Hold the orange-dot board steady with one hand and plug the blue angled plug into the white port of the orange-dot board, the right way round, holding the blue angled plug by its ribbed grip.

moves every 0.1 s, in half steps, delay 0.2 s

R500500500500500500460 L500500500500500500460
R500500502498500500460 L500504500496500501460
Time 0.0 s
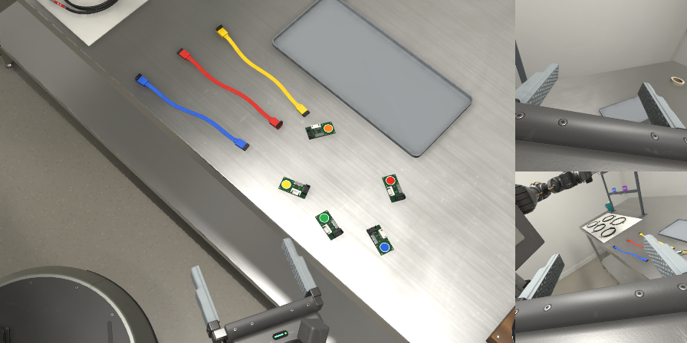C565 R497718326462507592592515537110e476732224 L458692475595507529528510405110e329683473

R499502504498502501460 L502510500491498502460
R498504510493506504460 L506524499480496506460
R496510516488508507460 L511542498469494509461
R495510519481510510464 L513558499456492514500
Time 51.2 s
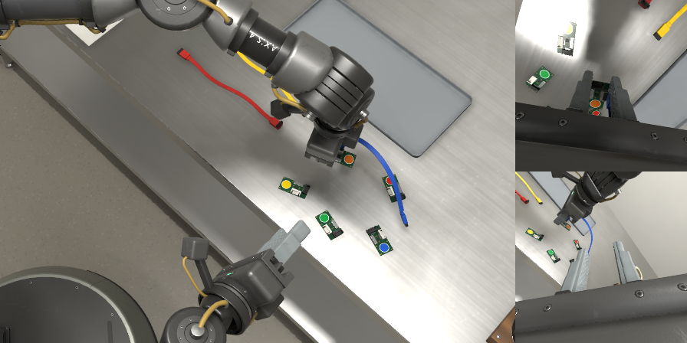C565 R515728338556530577553415494034e483708218 L530779394499599511537490592024e476687404

L500534498
L500534500499500498500
L502532500503500497500
L502528500505500497500
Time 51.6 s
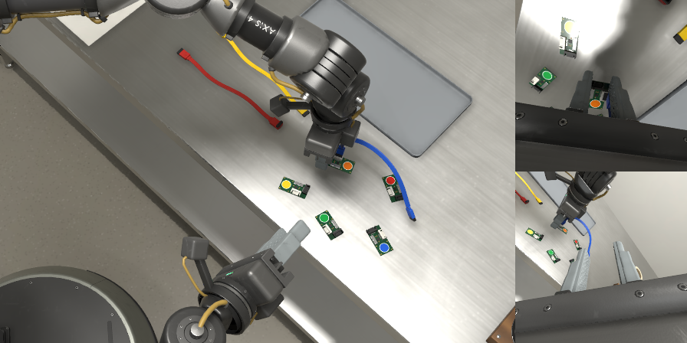C565 R515728338556530577553415494034e483708218 L531786393500600495538505593024e475691411

L502526500505500497500
L502522500505500497500
L502516500
L502512500502500499500
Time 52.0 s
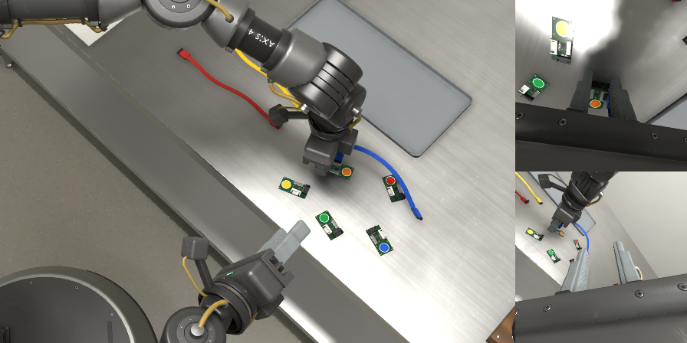C565 R515728338556530577553415494034e483708218 L531792393502600497538502593024e475696409

L500508500
hold
hold
hold
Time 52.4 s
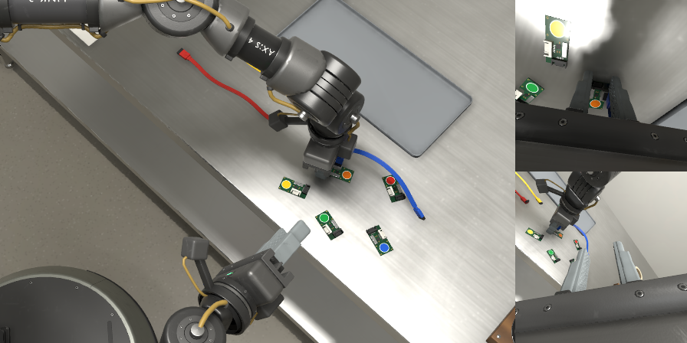C565 R515728338556530577553415494034e483708218 L531795394503600499538500593024e475698408

L500500500500500500510
hold
hold
hold
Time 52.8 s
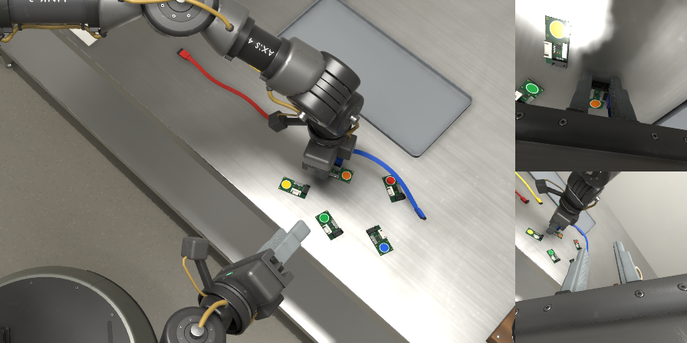C565 R515728338556530577553415494034e483708218 L531795394503600499538500593024e475698408

hold
hold
hold
hold
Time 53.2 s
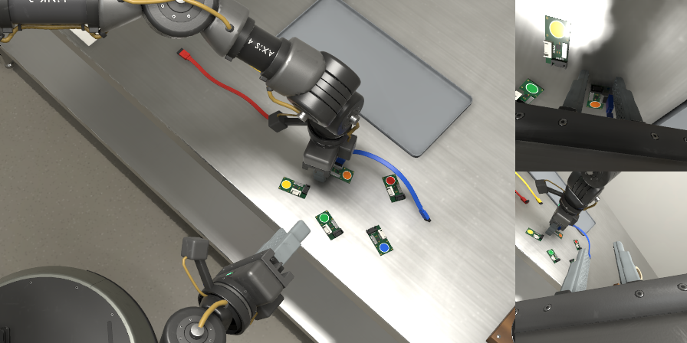C565 R515728338556530577553415494034e483708218 L531795393503600499538500593034e475698408

hold
hold
hold
hold
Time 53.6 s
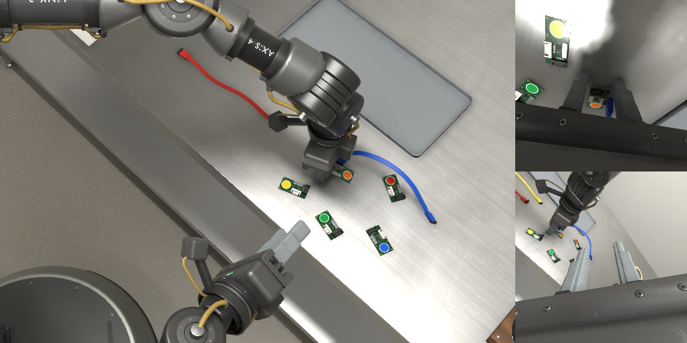C565 R515728338556530577553415494034e483708218 L531795393503600499538500593034e475698408

hold
hold
hold
hold
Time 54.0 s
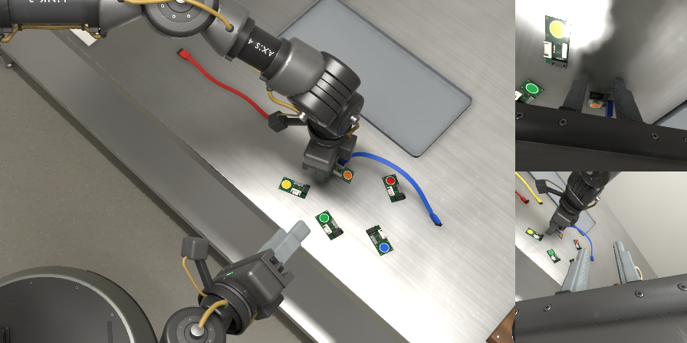C565 R515728338556530577553415494034e483708218 L531795393503600499538500593034e475698408

hold
hold
hold
hold
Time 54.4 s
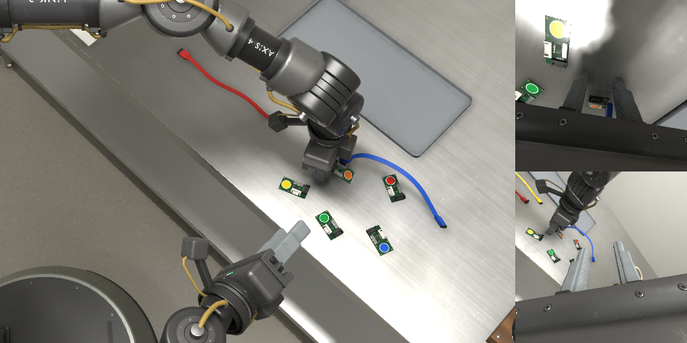C565 R515728338556530577553415494034e483708218 L531795393503600499538500593034e475698408

hold
hold
hold
hold
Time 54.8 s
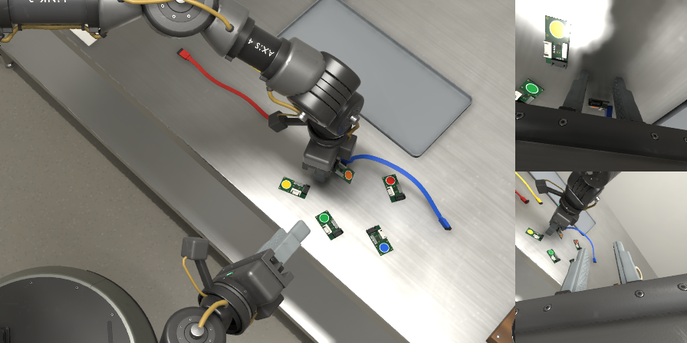C565 R515728338556530577553415494034e483708218 L531795393503600499538500593034e475698408

hold
hold
hold
hold
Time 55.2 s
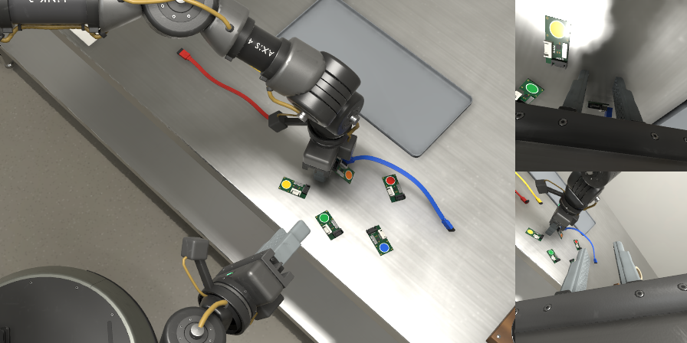C565 R515728338556530577553415494034e483708218 L531795393503600499538500593034e475698408

hold
hold
hold
hold
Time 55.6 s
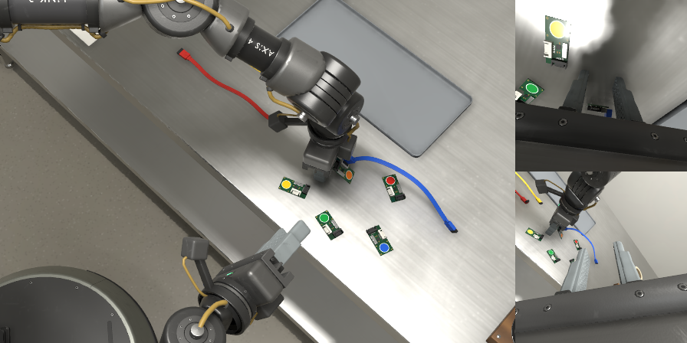C565 R515728338556530577553415494034e483708218 L531795393503600499538500593034e475698408

hold
hold
hold
hold
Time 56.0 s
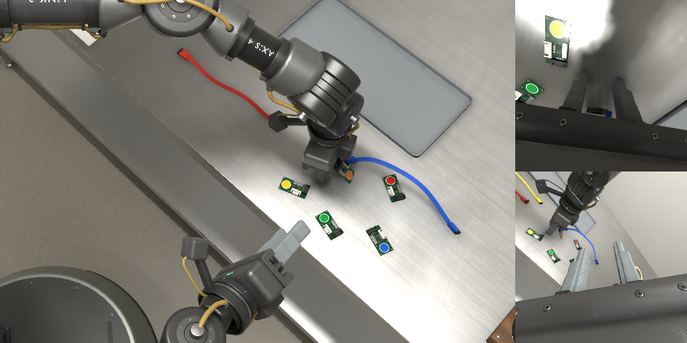C565 R515728338556530577553415494034e483708218 L531795393503600499538500593034e475698408

hold
hold
hold
hold
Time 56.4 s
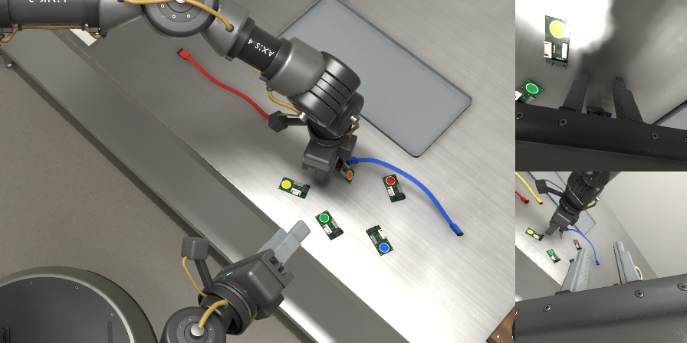C565 R515728338556530577553415494034e483708218 L531795393503600499538500593034e475698408

hold
hold
hold
hold
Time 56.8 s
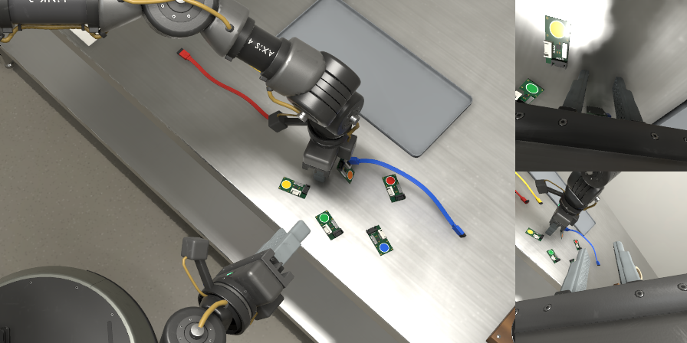C565 R515728338556530577553415494034e483708218 L531795393503600499538500593034e475698408

hold
hold
hold
hold
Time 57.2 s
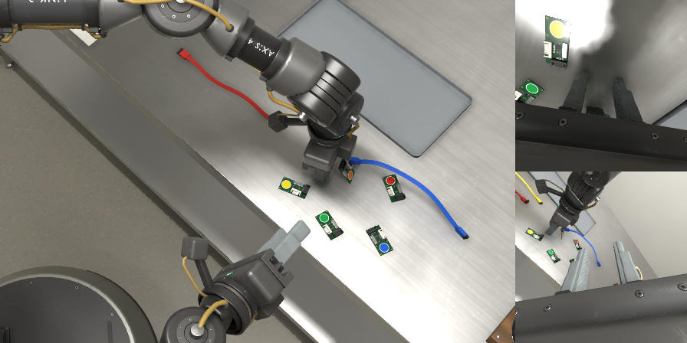C565 R515728338556530577553415494034e483708218 L531795393503600499538500593034e475698408

hold
hold
hold
hold
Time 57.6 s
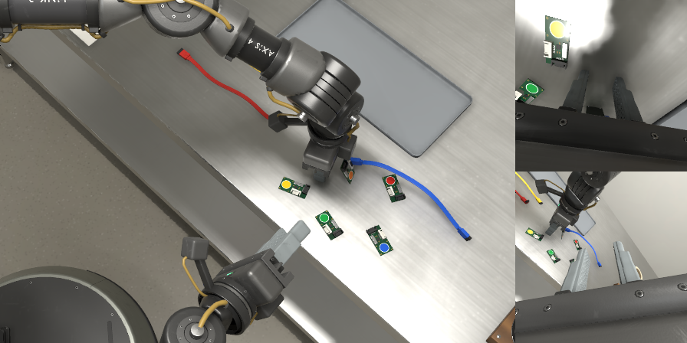C565 R515728338556530577553415494034e483708218 L531795393503600499538500593034e475698408

hold
hold
hold
hold
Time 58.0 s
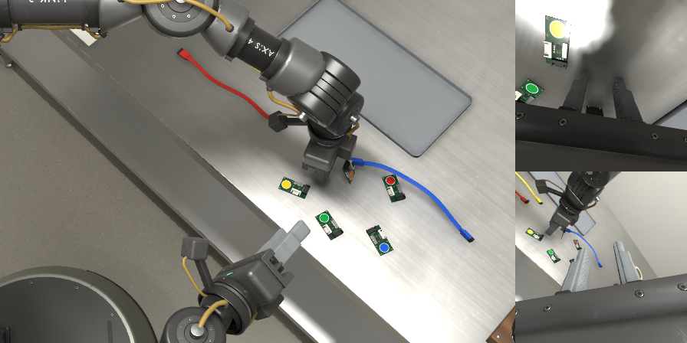C565 R515728338556530577553415494034e483708218 L531795393503600499538500593034e475698408

hold
hold
hold
hold
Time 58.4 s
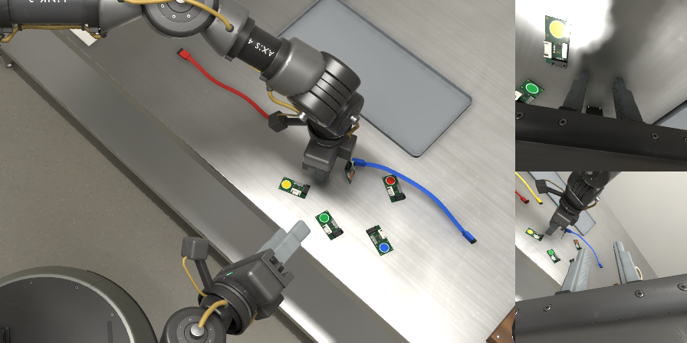C565 R515728338556530577553415494034e483708218 L531795393503600499538500593034e475698408

hold
hold
hold
hold
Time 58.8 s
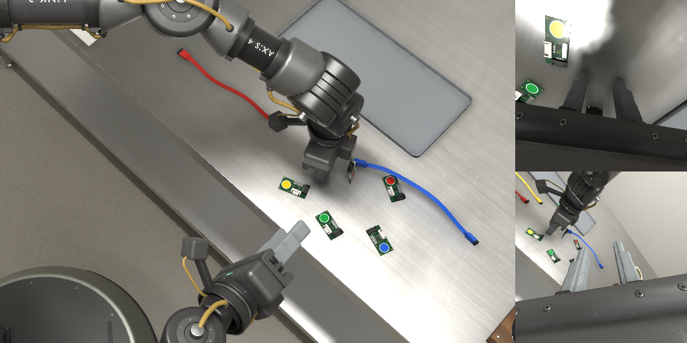C565 R515728338556530577553415494034e483708218 L531795393503600499538500593034e475698408

hold
hold
hold
hold
